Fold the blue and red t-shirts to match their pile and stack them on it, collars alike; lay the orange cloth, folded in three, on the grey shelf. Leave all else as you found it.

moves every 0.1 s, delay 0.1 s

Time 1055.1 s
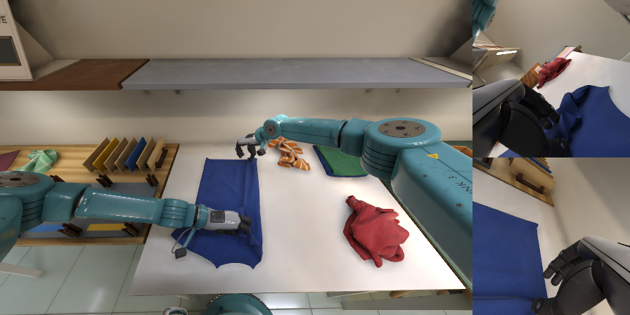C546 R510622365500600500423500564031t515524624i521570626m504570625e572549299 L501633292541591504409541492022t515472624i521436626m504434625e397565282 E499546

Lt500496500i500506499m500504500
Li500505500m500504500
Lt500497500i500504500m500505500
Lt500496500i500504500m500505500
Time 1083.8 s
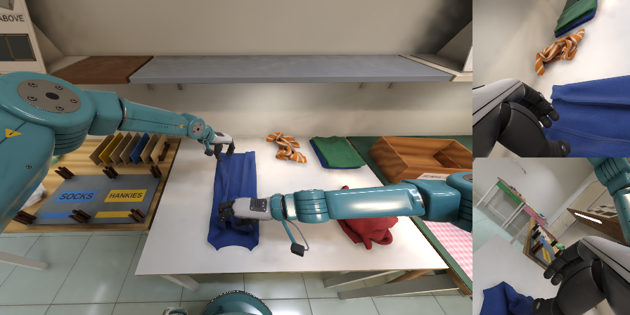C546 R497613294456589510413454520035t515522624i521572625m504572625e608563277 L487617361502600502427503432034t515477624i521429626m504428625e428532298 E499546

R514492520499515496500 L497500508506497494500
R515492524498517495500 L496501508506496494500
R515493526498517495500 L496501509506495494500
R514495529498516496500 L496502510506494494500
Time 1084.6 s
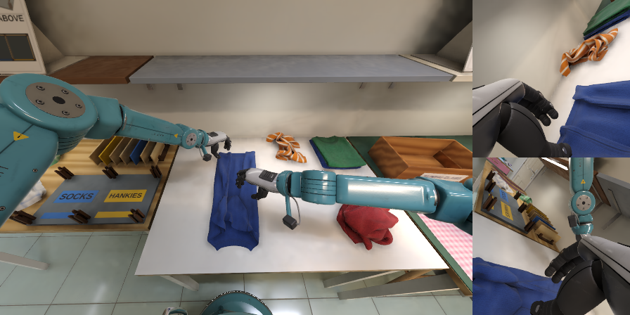C546 R510609319476595520428468561040t515519624i521574625m504574625e609563276 L485618370515597519440524424039t515480624i521426626m504426625e430531298 E499546

R510503544496516495500 L498502510501492500500e505504501
R508504546496515495500 L498504509500491500500e507504501
R508506547495514496500 L498504508500490500500e507504501
R507507547495513496500 L499502508501491500500e506504501
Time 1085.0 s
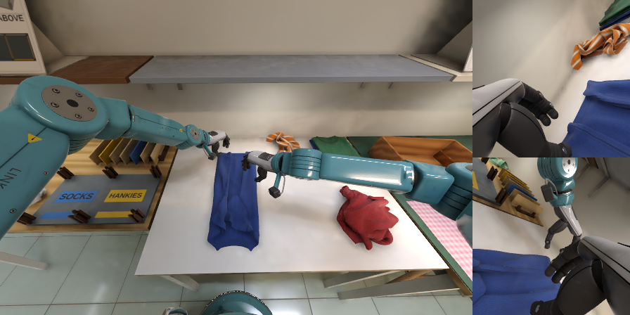C546 R514611339486598517442478578040t515519624i521574625m504574625e602560283 L484619374513597521451525416039t515480624i521426626m504426625e432533299 E499546

R506510547495513496500 L499503507500491500500e506505501
R505511547495512496500 L499505506500491500500e507505501
R504512546495511497500 L498506506499492501500e509505501
R503514545495510497500 L498508506497493502500e511507501
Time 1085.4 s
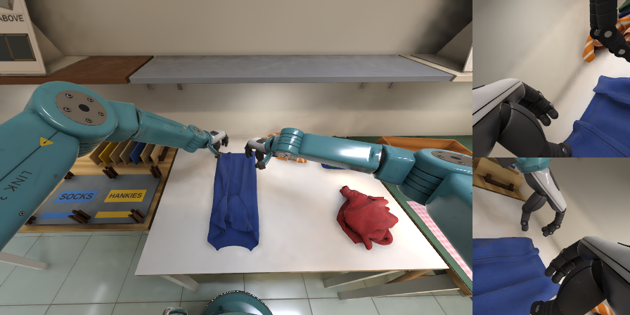C546 R517616358494599510456488589040t515519624i521574625m504574625e590559291 L483621377510597522462524411039t515480624i521426626m504426625e435535299 E499546

R502516542495509497500 L499508505494493502500e513508501
R501515532496506497500 L500508504493495503500e512508500
R500512521498504498500 L501506503492497503500e511509500
R500511516499503499500 L501505503493498503500
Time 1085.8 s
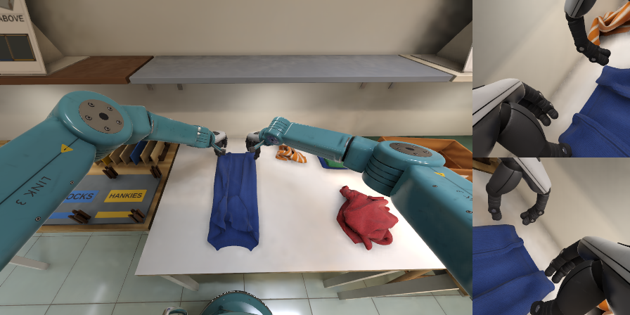C546 R518622372498600504465496594040t515519624i521574625m504574625e576560296 L483624378504599513468514406039t515480624i521426626m504426625e440539299 E499546

R500510515498503499500 L501504503493499503500e508513500
R500510514498502499500 L502505502493499502500e505517500
R499509513498502499500 L502505502492499502500e505521498
R500507509 L499504501494499502500
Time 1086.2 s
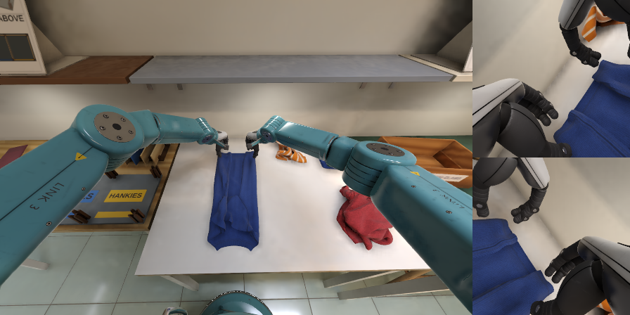C546 R518626378500600500468500595040t515519624i521574625m504574625e566561297 L483626379501600502470502405039t515480624i521426626m504426625e443546299 E499546

hold
L500500500
hold
hold
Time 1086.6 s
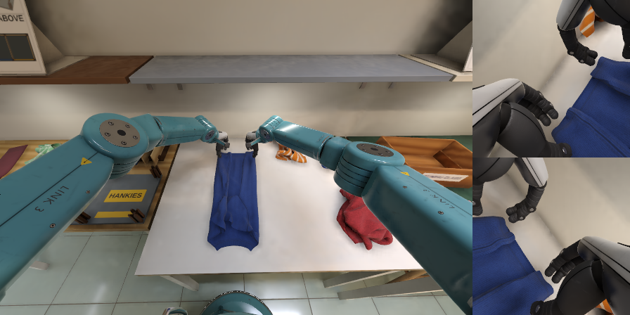C546 R518627379500600500468500595040t515519624i521574625m504574625e564561297 L483626379500600500470500405039t515480624i521426626m504426625e444547299 E499546

R500503500 L500503500
R500505500 L500505499
R499508499 L500508498
R499511499 L500511498
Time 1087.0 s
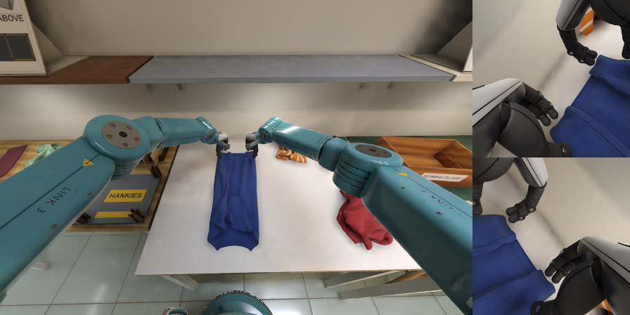C546 R518629379500600500468500595040t515519624i521574625m504574625e564562297 L483629378500600500470500405039t515480624i521426626m504426625e444549298 E499546

R500513500 L500513499
R500512500 L500513500e500516497
R499511500 L500511500e500515497
R499508500 L499508500e501511497
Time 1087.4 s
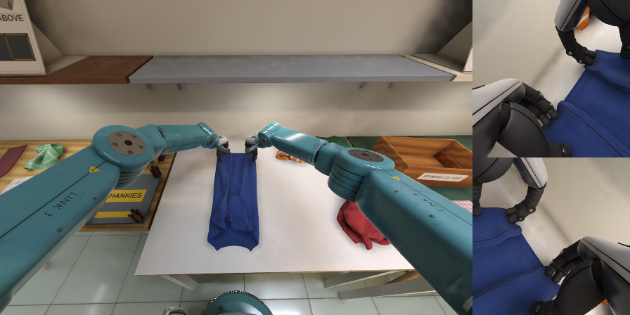C546 R518634379500600500468500595040t515519624i521574625m504574625e561565296 L483634378500600500470500405039t515480624i521426626m504426625e444554297 E499546

R500504500 L500504500
hold
hold
hold
R501502499t500505500i500497500m500497500 L499501499t500496500i500505500m500504500
